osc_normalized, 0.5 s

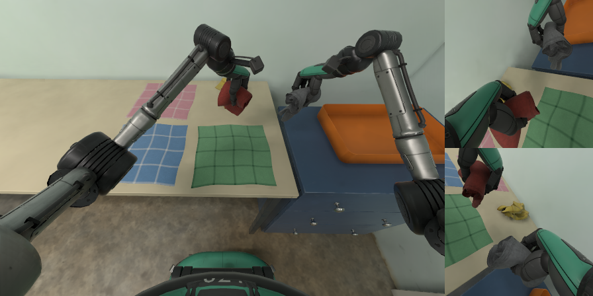R 600 -258 949, -1 -1 -100, 87 49 -1, 15, tips 15 32 125, 21 62 126, 4 61 125, -13 57 122, -28 57 109. L 599 -47 950, 0 0 -100, -82 58 0, 13, tips 14 -28 125, 21 -57 126, 4 -56 126, -13 -52 123, -28 -52 109. Base. Head 0 45. Camera 136 4 1285, 61 0 -79, 0 -100 0

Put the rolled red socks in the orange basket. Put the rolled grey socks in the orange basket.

[0.000, 0.000, 0.000, 0.000, 0.000, 0.000, 1.00, 0.000, 0.000, 0.000, 0.000, 0.000, 0.000, 0.000, 0.000, 0.000, 0.000, 0.000, 0.000, 0.000, 0.000, 0.000, 0.000, 0.000, 0.000, 0.000, 0.000, 0.000, 1.00, 0.000, 0.000, 0.000, 0.000, 0.000, 0.000, 0.000, 0.000, 0.000, 0.000, 0.000, 0.000, 0.000, 0.000, 0.000, -0.009, -0.103, 0.000, 0.000, 0.000]
